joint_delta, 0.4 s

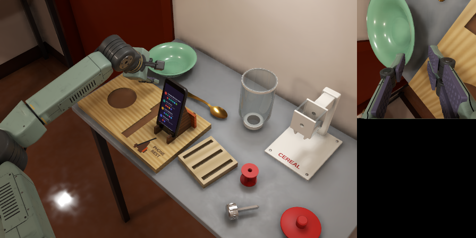R joints -74 92 80 87 106 65 53, 861 324 82, 61 14 -78, -72 -31 -62, 36. Torso joints 571. Base. Camera 209 -290 853, 52 42 -74, 58 -81 -5

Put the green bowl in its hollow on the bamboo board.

R512503518517546473515500 B500500500
